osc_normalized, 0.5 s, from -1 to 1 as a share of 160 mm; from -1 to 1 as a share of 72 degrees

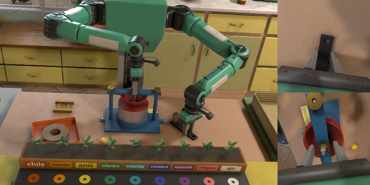R 571 -5 970, 0 1 -100, 100 2 0, 50. L 648 252 792, 0 0 -100, 60 -80 0, 30. Base. Camera 1823 -74 1791, -83 6 -56, 3 100 6

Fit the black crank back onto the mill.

[0.038, -0.038, 0.334, -0.001, 0.002, 0.040, 0.09, 0.003, 0.007, 0.391, -0.002, -0.001, 0.078, 0.63, 0.000, 0.000, 0.000]
